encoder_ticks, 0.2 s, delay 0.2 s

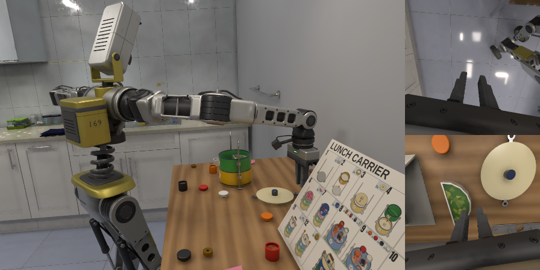R joints 110 85 -125 63 -81 78 8, 343 -646 91, 0 1 -100, 53 85 1, 16. L joints 84 98 -76 138 97 -95 -10, 261 349 183, 0 0 -100, -77 -63 0, 23. Torso joints 454. Base. Camera -485 -1056 481, 67 70 -24, 71 -70 -6
3298,3019,628,2770,1122,2930,2144,16,3009,3162,1181,3614,3149,970,1929,23,454,0,0,2048

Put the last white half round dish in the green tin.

3216,3004,599,2693,1197,2850,2098,16,3009,3162,1181,3614,3149,970,1929,23,454,0,0,2048
